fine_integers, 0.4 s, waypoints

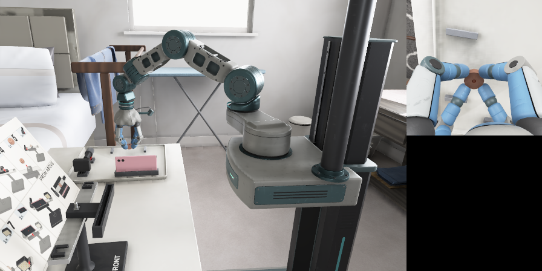R 526 -389 48, 0 0 -100, 55 84 0, 27, tips 0 -24 155, 23 0 154, 0 22 154, -23 0 154. Base. Camera 324 803 533, -9 -93 -35, -100 9 2
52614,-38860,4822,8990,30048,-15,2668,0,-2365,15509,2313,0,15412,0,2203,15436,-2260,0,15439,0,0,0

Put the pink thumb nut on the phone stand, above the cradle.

52944,-24135,10946,3540,31155,-19,1209,0,-1410,15115,963,0,14796,0,808,14730,-918,0,14826,4,0,2
